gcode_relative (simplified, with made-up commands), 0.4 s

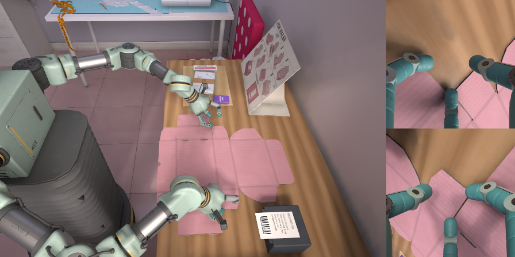R 715 -199 818, 55 24 -80, -83 17 -52, 47, tips 0 -33 146, 26 13 146, -28 16 147. L 720 200 812, 58 -1 -81, 81 -1 58, 48, tips 0 33 147, 28 -15 146, -27 -14 146. Base. Camera 581 -545 1586, 5 66 -75, 100 -6 1

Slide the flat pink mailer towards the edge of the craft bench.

T1 G91 G1 X-52.7 Y-0.8 Z-1.0 A-1.8 B3.6 C-0.1 S54.0
T1 M100 (index) 1.9 4.5 0.5
T2 G91 G1 X-52.6 Y-1.2 Z0.1 A-0.5 B3.1 C-0.1 S53.5
T2 M100 (index) 0.0 -1.2 0.1
T2 M100 (middle) -0.5 -1.4 1.1
